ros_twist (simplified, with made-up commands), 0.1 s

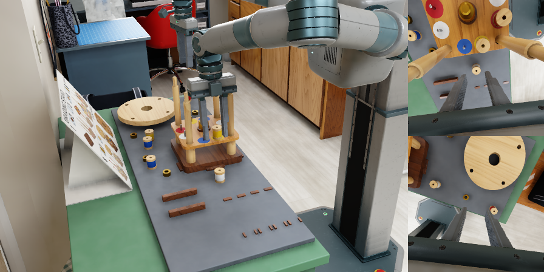R 516 -313 214, 1 0 -100, 21 -98 0, 45. L 570 163 157, 1 14 -99, -100 4 0, 44. Base. Camera 917 1204 749, -25 -84 -48, -95 31 -5

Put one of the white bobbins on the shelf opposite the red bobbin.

right_twist: {linear: {x: 0.004, y: 0.000, z: -0.002}, angular: {x: 0.00, y: 0.00, z: 0.00}}
right_gripper: {position: 0.045}
left_twist: {linear: {x: 0.008, y: 0.043, z: -0.165}, angular: {x: 0.00, y: 0.00, z: 0.00}}
left_gripper: {position: 0.044}
cmd_vel: {linear: {x: 0.000, y: 0.000}, angular: {z: 0.00}}
